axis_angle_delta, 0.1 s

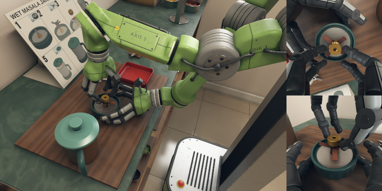R 506 256 41, 90 36 -25, 37 -93 0, 126, tips 19 -73 146, 18 69 147, -18 54 146, -18 -53 146. L 530 249 76, 0 0 -100, 45 89 0, 32, tips 19 24 146, 18 -24 147, -18 -24 147, -18 24 146. Base. Camera 262 664 568, 20 -67 -71, -93 -35 7

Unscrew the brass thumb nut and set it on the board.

right position: -0.1 -0.2 -0.8; rotation: -0.58 0.81 -0.06 0.6; thumb: 0.0 0.0 0.0; index: 0.0 0.0 0.0; middle: 0.0 -4.8 -0.8; ring: 0.0 4.6 -0.8
left position: -0.6 -0.6 -0.1; rotation: 0.00 0.00 -1.00 30.7; gripper: 3.2; thumb: 0.0 0.0 0.0; index: 0.0 0.0 0.0; middle: 0.0 0.0 0.0; ring: 0.0 0.0 0.0
base: 0.0 0.0 0.0
